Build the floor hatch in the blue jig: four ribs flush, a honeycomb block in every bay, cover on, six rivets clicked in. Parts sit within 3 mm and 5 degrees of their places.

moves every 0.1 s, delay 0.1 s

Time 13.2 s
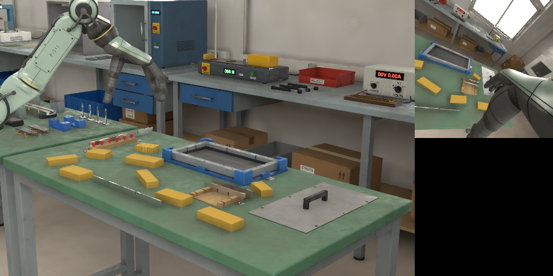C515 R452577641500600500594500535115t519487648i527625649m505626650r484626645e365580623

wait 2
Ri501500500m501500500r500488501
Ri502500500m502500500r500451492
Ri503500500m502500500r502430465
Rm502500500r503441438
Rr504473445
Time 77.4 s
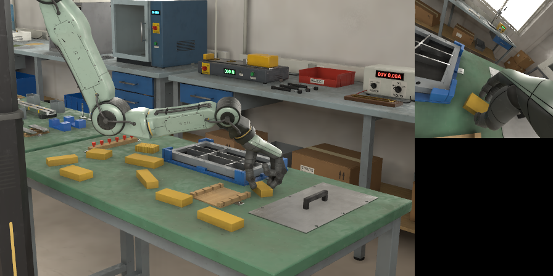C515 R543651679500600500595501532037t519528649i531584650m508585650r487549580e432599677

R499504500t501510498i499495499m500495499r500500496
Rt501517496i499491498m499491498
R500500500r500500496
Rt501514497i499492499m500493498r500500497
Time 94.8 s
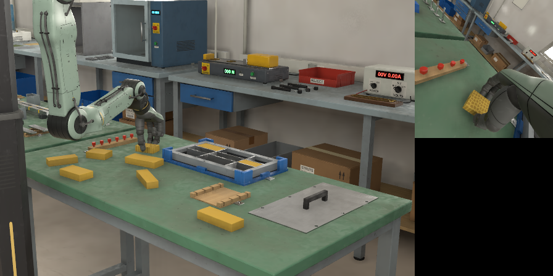C515 R446652793500600500543500590043t520524649i531587650m508587649r487549577e397606689

Rr500500497
R500498500r500500497
R500495500r500501497
R500485500
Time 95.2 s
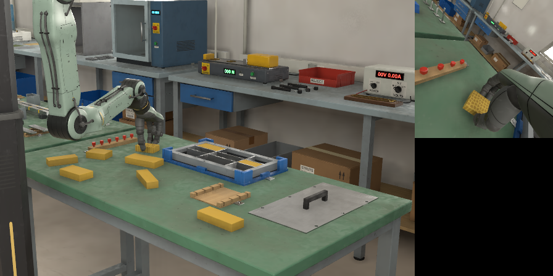C515 R446651793500600500543500590043t520524649i531587650m509587650r487549573e397606689

R501474500r500501497
R509461495500501500500
R519455489500502501500r500501497
R535467481500503501500
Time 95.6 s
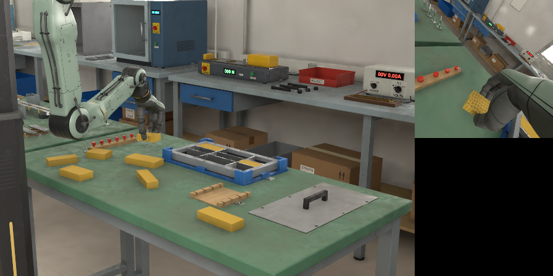C515 R449638791500600500544500590043t520524649i531586650m509587650r487550569e398606691

R550485473500505500500
R556495470499506500500r500501499
R557499469499505500500
R556500469499505500500
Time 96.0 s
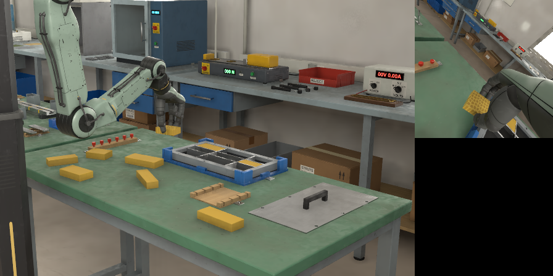C515 R470631780499600500550500586043t520524649i531586650m509587650r487551567e403606693

R556500469500506499500
R556500469500506499500
R556500469499506499500
R556500469499505499500
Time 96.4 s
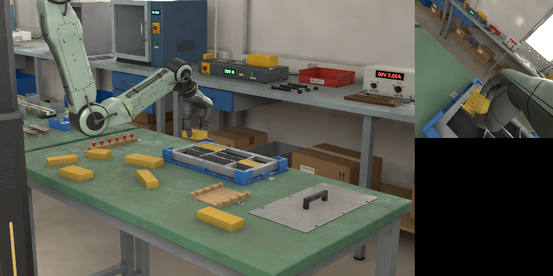C515 R494632766499600501557500582043t520524649i531586650m509587650r487551567e411604695

R556500469500505499500
R556500469500506499500
R556500469499506499500
R556499469499506499500
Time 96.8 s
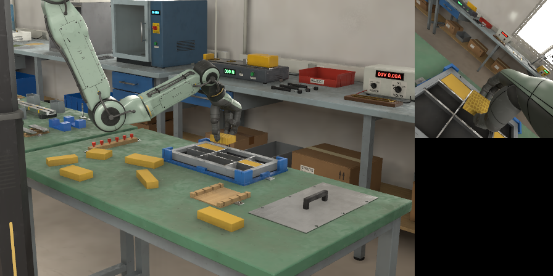C515 R519632752499600501564500577043t520524649i531586650m509587650r487551567e425601696

R555500470500505499500
R551506472500505499500
R544513476499505499500
R527518486
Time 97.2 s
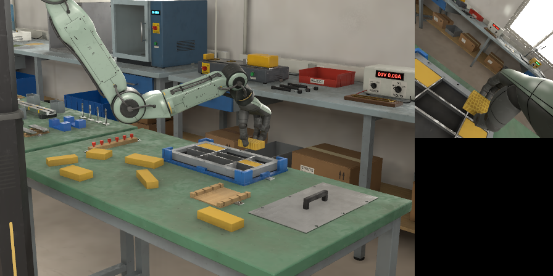C515 R542634739499600500570500572043t520524649i531586650m509587650r487551567e441594695

R510519495500501499500
R500515501
R498509502
R499505501
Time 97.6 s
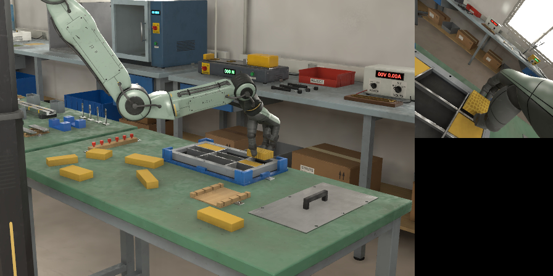C515 R547641736499600500571500571043t520524649i531586650m509587650r487551567e446592694

R500503500
hold
hold
hold
hold
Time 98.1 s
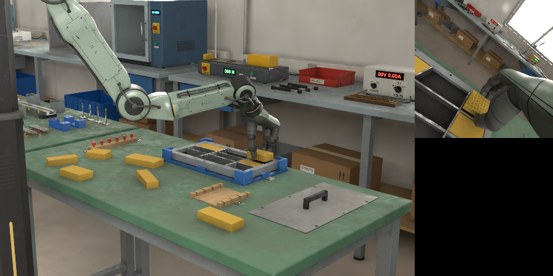C515 R547642736500600500571500571043t520524649i531586650m509587650r487551567e445592694

hold
R500501500
R499503500
R499504500
R500505500
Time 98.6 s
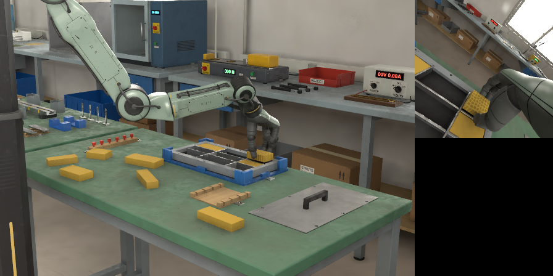C515 R547642736500600500571500571043t520524649i531586650m509587650r487551567e445592694

R500506500
R500505500
R500504500
R500502500
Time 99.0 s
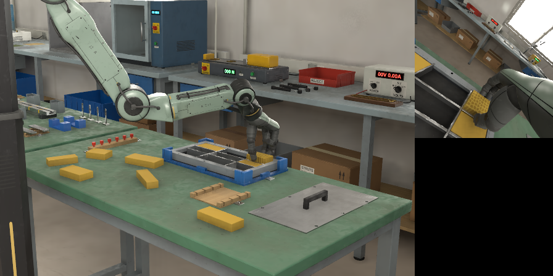C515 R547645736500600500571500571043t520524649i531586650m509587650r487551567e445592694

hold
R500502500
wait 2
Rt501508499i500496499m499496499
R500501500t500499500i500499500m500499500
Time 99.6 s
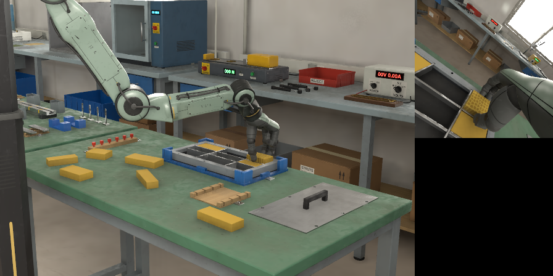C515 R547645736500600500571500571043t520524649i531586650m509586650r487551567e445592694

R500500500i500501500m500501500
hold
R500498500t500501500i500502500m500502500
R499494500t500499500i500502500m500502500
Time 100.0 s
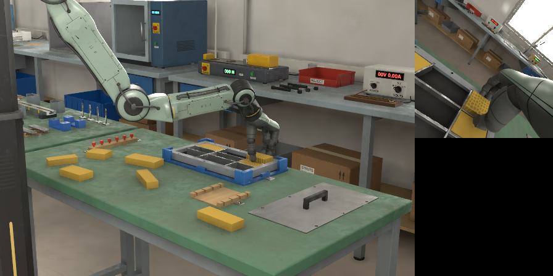C515 R547645736500600500571500571047t519522649i531587650m508588650r487551567e445592694

R499484497t500496500i500506500m500505500r500500501
R497476491t500492500i500508500m500508500r500498506
R492478472t500491500i500510500m500510500r500497508
R486486453t500494500r500497508
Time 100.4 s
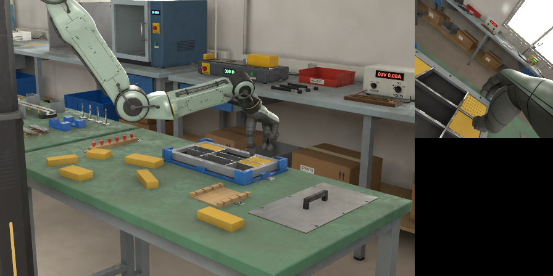C515 R546637733500600500571500571059t519517649i531595650m508595650r487550571e444592693

R483493443500501500500r500499506
R482498440r500500504
R481501440
R482501440r500500502
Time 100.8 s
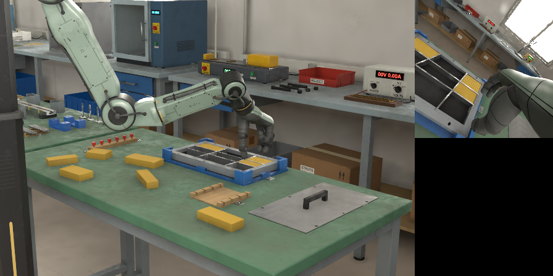C515 R538634708501600500571499570068t519512649i531600650m508600650r487548578e437597684

R482501440
R482501440
R482500439
R482501439
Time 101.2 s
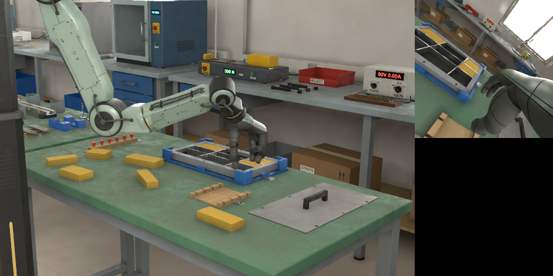C515 R530635682501600500571499570068t519512649i531600650m508600650r487548580e431599676

R482501440
R482500440
R482500439499501501500
R482501440
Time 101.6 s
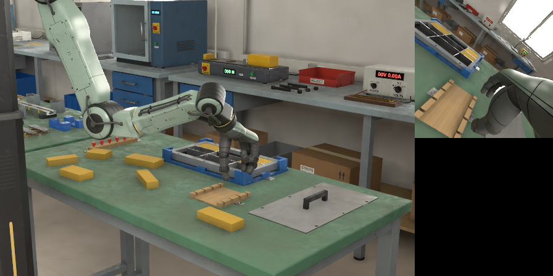C515 R522634656501600500571499570068t519512649i531600650m508600650r487548580e428599668

R482501440
R483501441
R483508445
R486515453
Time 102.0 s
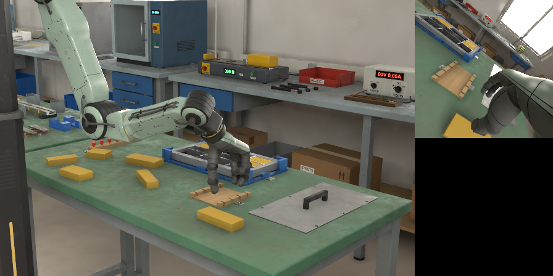C515 R514635631501600500572499569068t519512649i531600650m508600650r487548580e428597658

R491519472
R497519490
R500514500
R500508502
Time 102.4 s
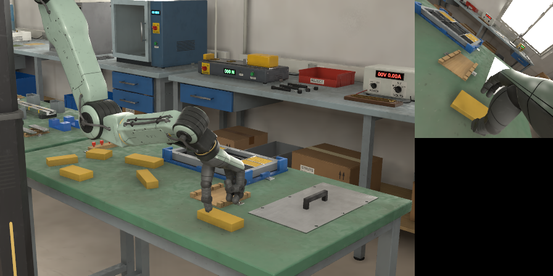C515 R510643620500600500572500569068t519512649i531600650m508600650r487548580e428595652

hold
R500501499
hold
hold
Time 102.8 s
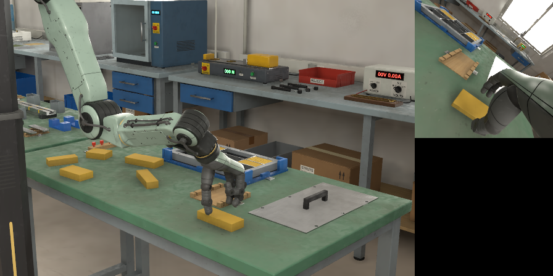C515 R510645620500600500572500570068t519512649i531600650m508600650r487548580e428596652

R500500501
hold
hold
hold
R500505501t500503500i500496500m500497500
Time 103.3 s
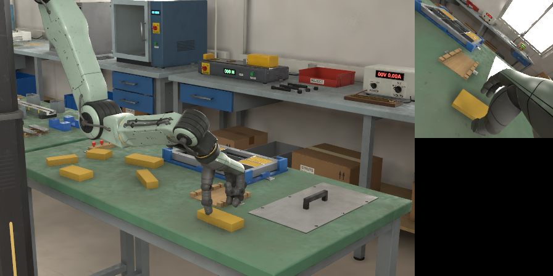C515 R510645620500600500572500569068t519512649i531600650m508600650r487548580e428596652

R500511503t500507500i500493500m500493500
R500514503t500510500i500490500m500490500
R500513501t500511500i500490500m500489500
R500511500t500509500i500495500m500495500
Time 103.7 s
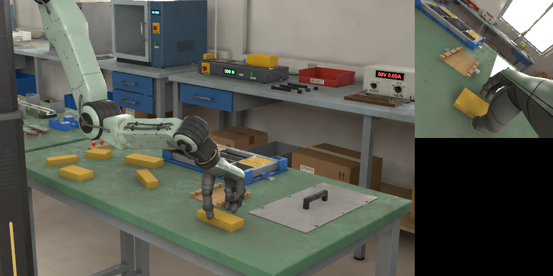C515 R510649621500600500572500569052t519520649i531591650m508591650r487548580e428596653

R500508499t500503500i500495500m500495500
Ri500498500m500498500
R500501500t501507498i499495499m500495498r500501497
Rt501515497i499493499m499494498r500500496
Rt501516497m499493498
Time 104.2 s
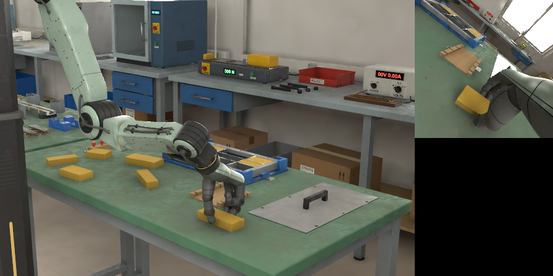C515 R510652621500600500572500569045t519523649i531587650m508587650r487548579e428596653

Rt501517497i499491498m500492498r500500497
Rr500500497
R500498500r500500497
R500495500r500500497
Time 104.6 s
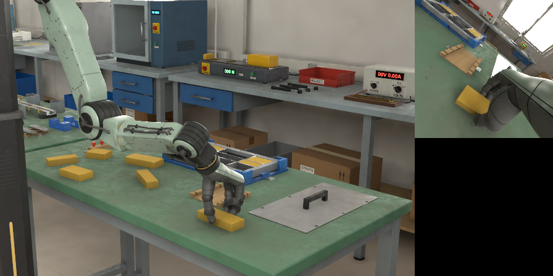C515 R510652621500600500572500569043t519524648i530586650m508586649r487549574e428596653

R500486500m499492498r500501497
R500475502
R501462508r500501497
R502457518
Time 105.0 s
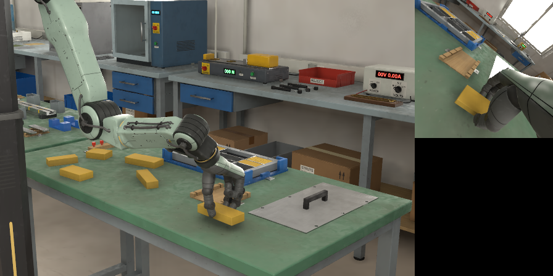C515 R510646621500600500572500569043t519524649i530586650m508586649r487549571e428596653

R504467536
R506483552i500492499r500502498
R507494560
R507498561
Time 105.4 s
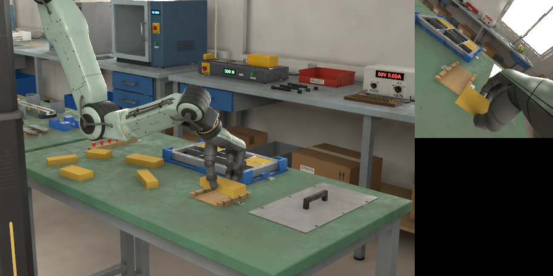C515 R512632636500600499572500569043t519524649i530586650m508586649r487550568e427598659

R507500561
R507501561
R507500561
R507500560
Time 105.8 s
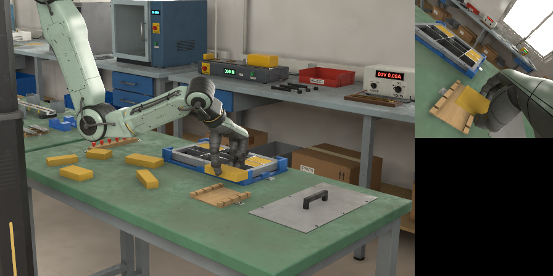C515 R516632663500600499572501569043t519524649i531586650m508586649r487552567e423601671

R507500561501499500500
R507500561
R507500560
R507500560
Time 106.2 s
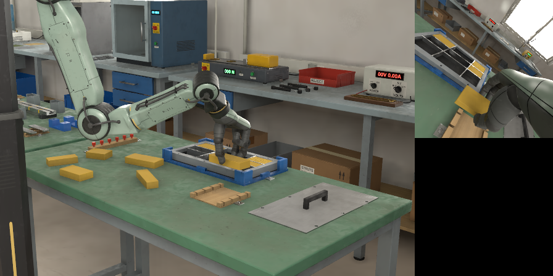C515 R519632689499600499572501570043t519524649i531586650m508586649r487552567e421603678

R507500560
R508500560
R508500561
R508500561
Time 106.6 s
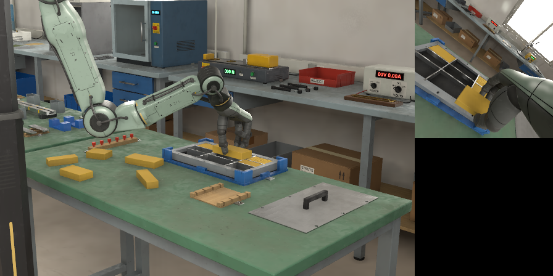C515 R522632716499600499571501570043t519524649i531586650m508586649r487552567e424602685

R507500560501499499500
R507501559
R507507555
R506514546
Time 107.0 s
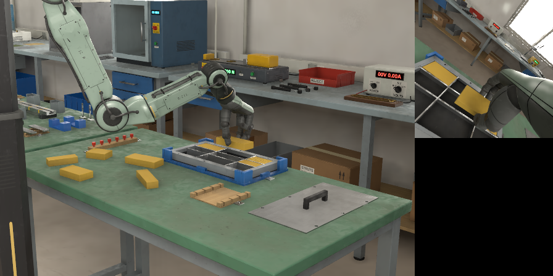C515 R525632742499600499571501571043t519524649i531586650m508586649r487552567e429600694

R504519527
R502519509
R501514500
R500509499
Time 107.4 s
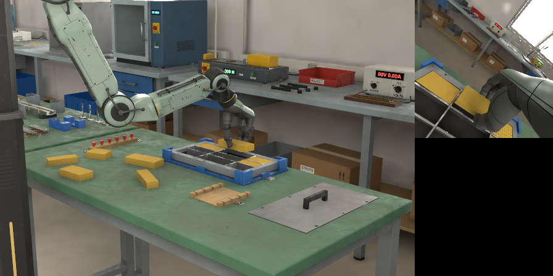C515 R527639756499600499571501571043t519524649i531586650m508586649r487552567e432598699

R500505499
hold
R500501500
hold
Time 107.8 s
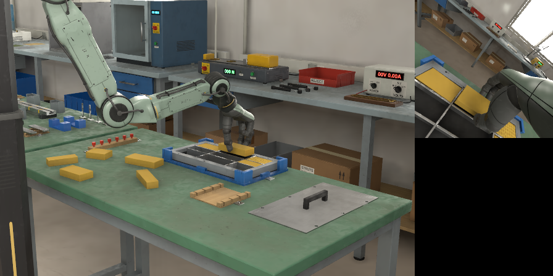C515 R527642755500600500571500571043t519524649i531586650m508586649r487552567e431598698

hold
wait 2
R500501500
R500502500
R500504500
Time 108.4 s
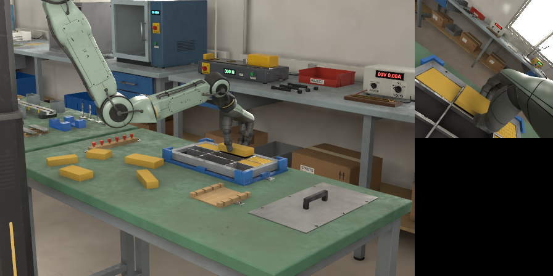C515 R527642755500600500571500571043t519524649i531586650m508586649r487552567e431598698

R500505500
R500505500
R500505500
R500504500
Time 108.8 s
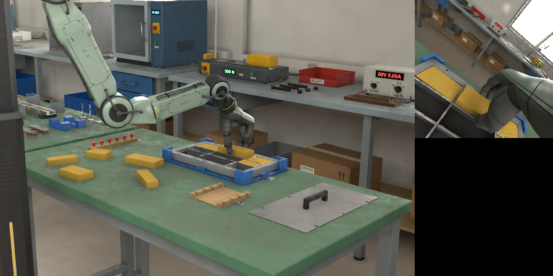C515 R527644755500600500571500571043t519524649i531586650m508586649r487552567e431598698

R500502500
hold
hold
Rt500509499i499496499m500496499
R500501500t500501500i500501500m500499500
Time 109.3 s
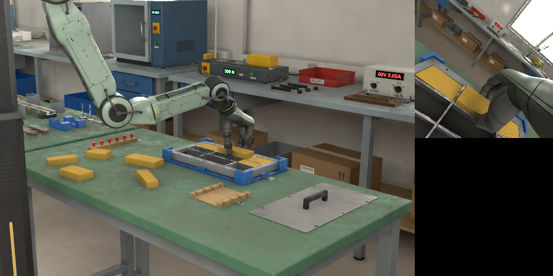C515 R527645755500600500571500571043t519524649i531586650m508586649r487552567e430598698

R500500500t500499500m500501500
R500499500i500501500
R500498500t501500500i500501500m500501500
R500495500t500499500i500502500m500501500
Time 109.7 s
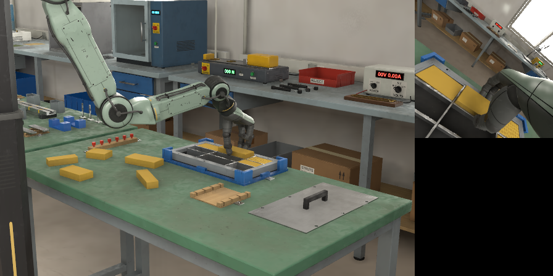C515 R527645755500600500571500571046t519521649i531587650m508587650r487552567e430599698

R500485500t500496500i500506500m500506500r500500501
R500475500t500494500i500507500m500507500r500498505
R500472500t500497500r500497508
R500474500r500497508
